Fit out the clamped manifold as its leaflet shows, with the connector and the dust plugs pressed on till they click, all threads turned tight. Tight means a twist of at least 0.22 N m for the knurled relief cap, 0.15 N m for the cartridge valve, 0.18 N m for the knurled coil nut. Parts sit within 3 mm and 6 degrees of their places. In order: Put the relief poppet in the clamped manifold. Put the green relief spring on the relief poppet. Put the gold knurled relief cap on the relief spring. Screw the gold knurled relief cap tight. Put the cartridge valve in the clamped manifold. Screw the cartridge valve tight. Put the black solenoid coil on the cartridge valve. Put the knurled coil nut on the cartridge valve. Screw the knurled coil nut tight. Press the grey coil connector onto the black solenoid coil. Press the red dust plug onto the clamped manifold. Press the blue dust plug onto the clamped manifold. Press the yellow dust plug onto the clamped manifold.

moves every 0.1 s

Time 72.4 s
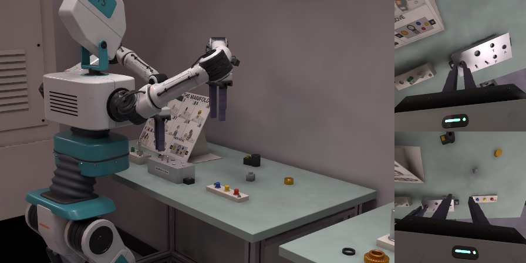C513 R518607754500600500547500412052e513550680 L462642781501600500541500409017e411550830

L472485538500494501500e461490526
L469490545500493501500e455495529
L468491545500493500500e453497527
L468491545500493501500e451499524
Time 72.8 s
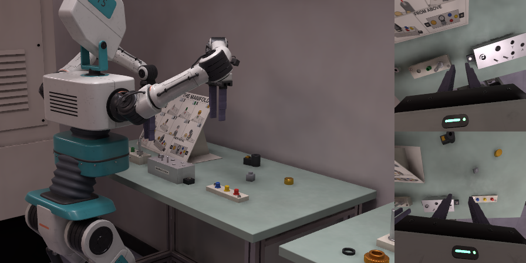C513 R518607754500600500547500412052e513550680 L450636799501600500550499413032e392547843

L468492546500493501500e451501520
L468493546501492501500
L469497544501493501500
L475512535500495501500
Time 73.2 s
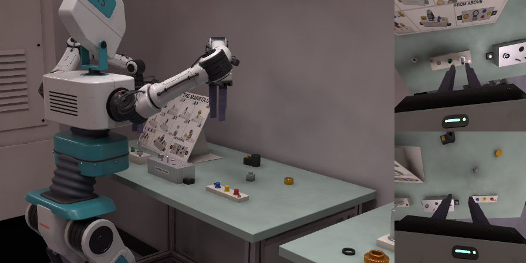C513 R518607754500600500547500412052e513550680 L436633819501600499559499419032e370549851

L482527525500496501500
L491533513
L497530504e506509503
L500520500501500500500
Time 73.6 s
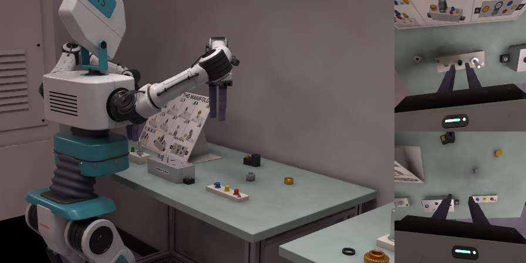C513 R518607754500600500547500412052e513550680 L431646825500600499562499421032e366556855

L500509500
L500503500
hold
hold
